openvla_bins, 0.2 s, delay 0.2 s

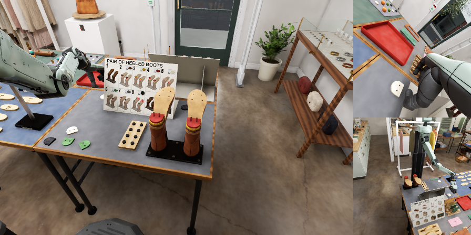R -468 -205 1184, 17 78 61, 22 -63 74, 33, tips 21 20 133, 21 92 134, 8 52 90, -13 48 80. Base. Camera 714, 1 -76 -65

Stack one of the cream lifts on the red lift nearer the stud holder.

128 139 137 128 128 128 73 128 128 128 128 128 128 128 128 128 128 128 128 128 128 128
